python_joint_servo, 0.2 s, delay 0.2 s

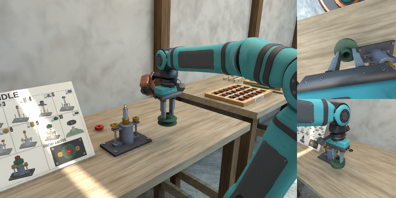R joints 5 -24 122 0 82 -14, 405 -33 127, 0 0 -100, -14 99 0, 36. Base. Camera -325 541 489, 80 -52 -31, -55 -84 0
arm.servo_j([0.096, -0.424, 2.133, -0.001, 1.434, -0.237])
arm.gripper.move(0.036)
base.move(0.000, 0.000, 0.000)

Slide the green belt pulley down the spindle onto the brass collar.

arm.servo_j([-0.143, -0.339, 1.902, 0.002, 1.580, 0.001])
arm.gripper.move(0.026)
